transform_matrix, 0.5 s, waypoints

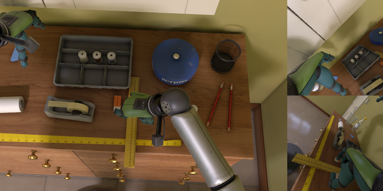R 450 39 78, 0 0 -100, -31 95 0, 27, tips 16 17 106, 16 76 108, 6 43 74, -10 40 66, -21 39 60. L 419 329 309, 0 0 -100, -94 -34 0, 96, tips 15 12 123, 21 -106 124, 4 -106 125, -13 -107 122, -28 -104 102. Camera 215 -137 1035, 31 19 -93, 55 -84 1
right matrix: -0.952 -0.305 0.002 0.450 -0.305 0.952 -0.001 0.039 -0.002 -0.002 -1.000 0.078; gripper: 0.027; thumb: 0.016 0.017 0.106; index: 0.016 0.076 0.108; middle: 0.006 0.043 0.074; ring: -0.010 0.040 0.066; little: -0.021 0.039 0.060
left matrix: 0.344 -0.939 0.000 0.419 -0.939 -0.344 0.000 0.329 0.000 0.000 -1.000 0.309; gripper: 0.096; thumb: 0.015 0.012 0.123; index: 0.021 -0.106 0.124; middle: 0.004 -0.106 0.125; ring: -0.013 -0.107 0.122; little: -0.028 -0.104 0.102

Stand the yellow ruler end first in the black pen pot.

right matrix: -0.853 -0.521 0.003 0.435 -0.521 0.853 -0.001 0.044 -0.002 -0.003 -1.000 0.017; thumb: 0.016 0.017 0.107; middle: 0.006 0.043 0.075
